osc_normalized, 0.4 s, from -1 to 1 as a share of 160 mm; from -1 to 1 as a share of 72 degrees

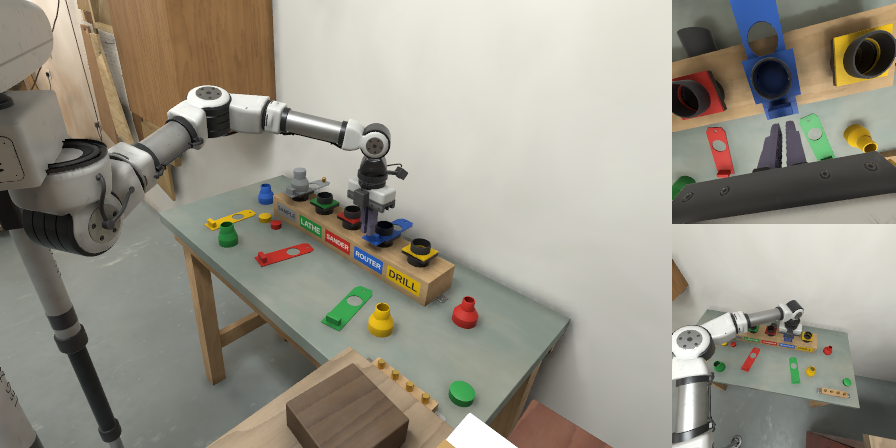R 807 124 135, 0 0 -100, 40 -92 0, 7. Base. Camera 416 -662 640, 32 81 -49, 94 -35 3

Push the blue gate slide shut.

[0.018, 0.009, -0.122, 0.000, 0.000, 0.000, 0.84, 0.000, 0.000, 0.000]
